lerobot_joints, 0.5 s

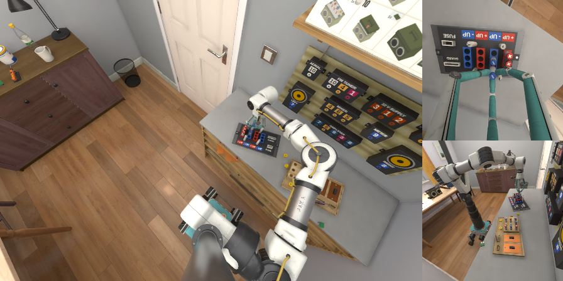R joints 104 -5 -113 71 110 -72 -13, 615 153 111, 0 0 -100, 12 99 0, 12, tips 0 -12 199, 11 7 199, -11 6 199. Torso joints 363. Base. Camera 51 35 1045, 31 26 -92, 63 -77 0
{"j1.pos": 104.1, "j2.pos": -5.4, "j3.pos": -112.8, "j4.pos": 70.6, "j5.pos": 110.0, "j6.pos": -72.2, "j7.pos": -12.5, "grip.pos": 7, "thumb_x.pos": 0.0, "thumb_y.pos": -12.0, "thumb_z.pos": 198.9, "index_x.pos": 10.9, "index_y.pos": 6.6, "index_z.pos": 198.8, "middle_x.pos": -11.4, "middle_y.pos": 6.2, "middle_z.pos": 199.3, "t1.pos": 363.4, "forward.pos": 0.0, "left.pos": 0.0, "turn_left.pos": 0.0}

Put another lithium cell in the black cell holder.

{"j1.pos": 103.1, "j2.pos": -6.3, "j3.pos": -115.6, "j4.pos": 70.9, "j5.pos": 109.5, "j6.pos": -69.3, "j7.pos": -11.8, "grip.pos": 0, "thumb_x.pos": 0.0, "thumb_y.pos": -3.0, "thumb_z.pos": 196.4, "index_x.pos": -0.5, "index_y.pos": 0.5, "index_z.pos": 194.1, "middle_x.pos": 1.6, "middle_y.pos": -0.8, "middle_z.pos": 194.3, "t1.pos": 360.0, "forward.pos": 0.0, "left.pos": -0.1, "turn_left.pos": 0.0}
